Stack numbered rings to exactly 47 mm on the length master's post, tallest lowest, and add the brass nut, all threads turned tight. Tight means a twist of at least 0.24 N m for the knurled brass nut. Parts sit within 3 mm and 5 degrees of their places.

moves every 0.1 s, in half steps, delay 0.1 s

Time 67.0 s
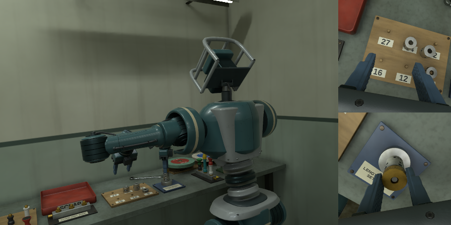C504 R488606594500600501534499594035e561556606 L435591550471584546585500553059e436538451

R498500499499606502500
R498500499499606502500
R498500499497608501500
R498498499497608501500
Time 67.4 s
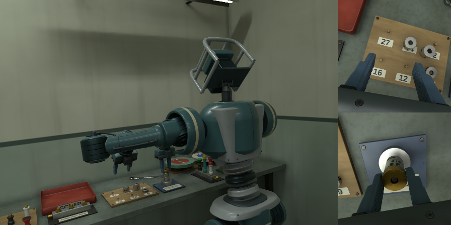C504 R488606594500600501592499540035e561559605 L435591550471584546585500553059e436539451

R498498499499606502500
R498498499499606502500e499524488
R498498499499606502500
R498498499499606502500
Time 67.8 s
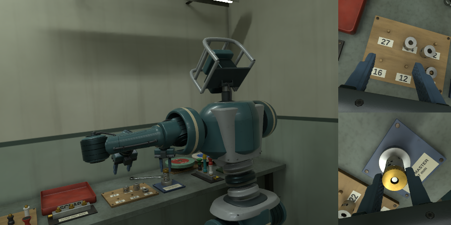C504 R488606594501600501592500461035e561564602 L434591550471584546585500553059e436539451

R498498499499606502500
R498498499499596502500
R498498499499558502500
hold
